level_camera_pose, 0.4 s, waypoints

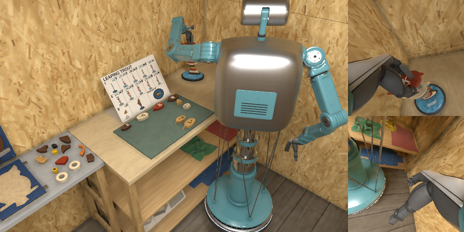R 667 1313 1279, -10 96 -26, -13 25 96, 96, tips 15 -12 123, 21 106 124, 4 106 125. L 76 830 1922, 22 97 -5, -21 0 -98, 45, tips 15 -16 124, 21 -75 125, 4 -77 125. Base. Camera 1950, -3 61 79, 100 5 0
R667828570490596474487525596096t500500500i500500500m500500500 L519708730522597495479500402045t500500500i500500500m500500500 B500500500

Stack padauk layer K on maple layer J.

L519722730522597495479500402030t501493499i501505500m500502500
